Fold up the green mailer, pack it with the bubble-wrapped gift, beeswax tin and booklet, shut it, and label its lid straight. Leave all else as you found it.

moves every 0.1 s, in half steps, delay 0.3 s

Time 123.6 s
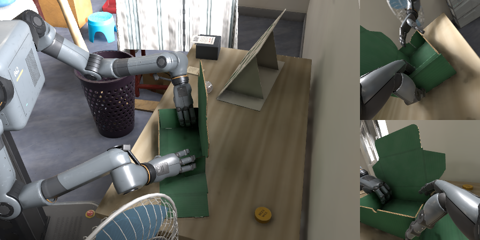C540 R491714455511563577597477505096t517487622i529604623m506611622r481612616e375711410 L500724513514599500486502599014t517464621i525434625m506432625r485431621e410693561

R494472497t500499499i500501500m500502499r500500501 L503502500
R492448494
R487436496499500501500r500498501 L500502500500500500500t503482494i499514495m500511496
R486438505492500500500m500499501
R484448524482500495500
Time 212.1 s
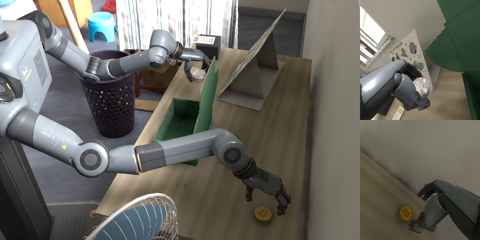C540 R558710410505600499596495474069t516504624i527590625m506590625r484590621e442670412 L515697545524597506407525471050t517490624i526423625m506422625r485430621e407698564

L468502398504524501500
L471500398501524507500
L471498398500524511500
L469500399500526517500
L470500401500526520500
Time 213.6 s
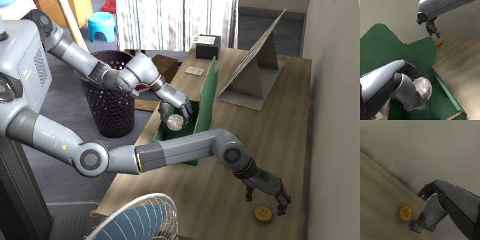C540 R558710410505600499596494474069t516504624i527590625m506590625r484590621e442670412 L493697479505600498404505527050t517490624i526423625m506422625r485430621e419694548

R500540503 L504554501
R501546504 L503564503
R500538503 L501564501
R500530500 L500562500
R500526500 L500562500
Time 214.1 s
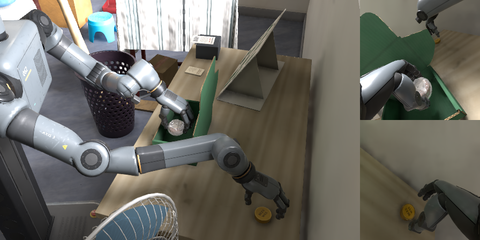C540 R558716410505600499596495474069t516504624i527590625m506590625r484590621e442671413 L494704479505600498404505527050t517490624i526423625m506422625r485430621e417696549

R499522501 L500554500
R499522501 L499546501
R500522500 L499536501
R500518500 L500526500
R500510500 L500512500t502485499
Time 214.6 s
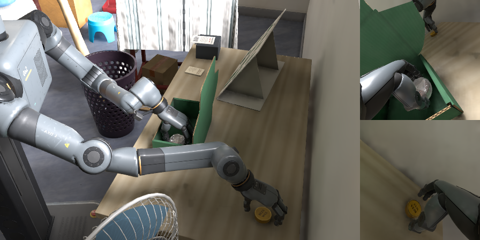C540 R558723410505600499596495474069t516504624i527590625m506590625r484590621e442671416 L494720479505600498404505527050t517490624i526423625m506422625r485430621e411700551

hold
hold
hold
L500500500
Rt500503500i500499500m500497500r500497500 Lt501489499i500506499m500504499
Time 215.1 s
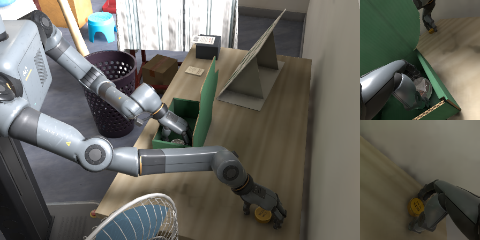C540 R558727410505600499596494474069t516504624i527590625m506590625r484590621e443671417 L494726479505600498404505527050t517490624i526423625m506422625r485430621e409701551

Rt500505500i500497500m500495500r500495500 Lt500496500i500502500m500501500
Rt500505500 Lt500501500i500499500m500499500r500499500
Rt500505500i500496500m500495500r500495500 Lt500501500i500499500m500499500r500498500
Rt500504500i500497500m500495500r500495500 Lt500502500i500498500m500498500r500497500
Rt500504500i500496500m500495500r500495500 Lt500502500i500498500m500498500r500497500
Rt500504500i500496500m500495500r500495500 Lt500505500i501493500m500493500r499493500
Rt500504500i500496500m500495500r500495500 Lt500506500i501490500m500491500r499487500
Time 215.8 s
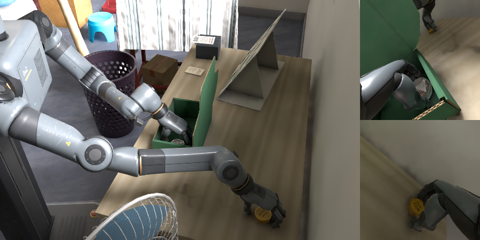C540 R558727410505600499596494474060t517509624i527587625m506585625r484585621e443671417 L494726479505600498404505527054t517491624i526422625m506421625r485429621e409701551

Rt500504500i500496500m500495500r500495500 Lt500503500r499487500
Rt500504500i500495500m500495500r500495500 Lr499490500
Rt500504500i500495500m500495500r500495500 Lt500499500
Rt500504500i500495500m500495500r500495500
Rt500499500i500499500m500494500r500495500 Lt500499500r500499500
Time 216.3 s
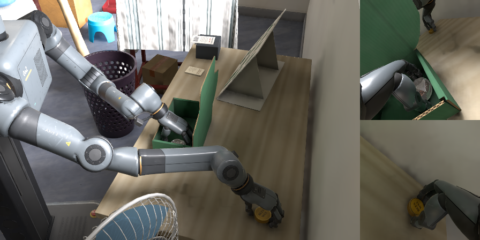C540 R558727410505600499596494474047t517515624i527580625m506576625r485577621e443671417 L494726479505600498404505527069t517497624i527412625m506411625r484414621e409701551

R500494500t501505499i500497499m500499499 L500496500
R500476500t501512498i500494499m500498499 L500472500
R500454500t501518497i499492498m500498498 L499444499e521486502
R497430500m500496499 L499420499
R496412501t501516498i499490499m500494499r500499500 L500404503
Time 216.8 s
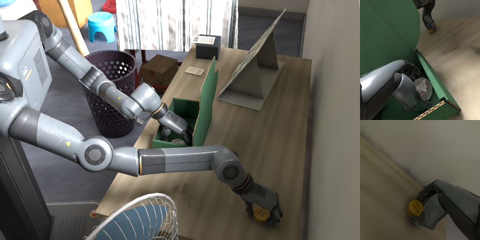C540 R558726410505600499596495474042t517516624i526577625m506572625r485570621e443671417 L494725479505600498404505527068t517496624i527411625m506411625r484411621e409701551

R493404507t502515498i499489499 L500400511500496500500
R486404514 L504412527501490501500
R466414525 L508448560500482503500
R447426532 L511484592499472501500
R426450536499498501500e465538467 L512502608500468500500
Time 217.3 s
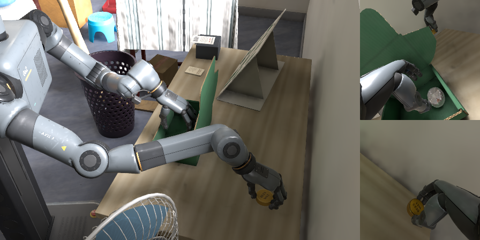C540 R557704411506600499596494474040t516518623i526577625m506572625r485569621e442670412 L494701481505600498403506524068t517496624i527411625m506411625r484411621e416696550

R410472537499494501500e454548464 L512504608501468501500
R402488534 L512506605501468501500
R400496532501494501500 L514506603500466500500
R400502532501494501500 L512504605500466500500
R400502532500494503500 L512504605501468501500e487496532
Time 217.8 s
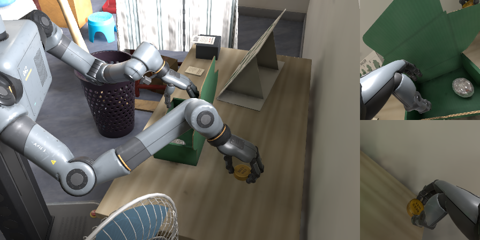C540 R539689420506600498597493476040t516518624i526576625m506572625r485568621e434678404 L498698506504600499400504498068t517496624i527411625m506411625r484411621e413696557

R400502532500494503500 L512504605500468503500
R400502532500494503500 L514506606499466501500
R400502535500494503500 L512506605500468500500
R403504541501492501500 L512504605501468501500
R411506552501490501500e460522499 L512504605501468501500
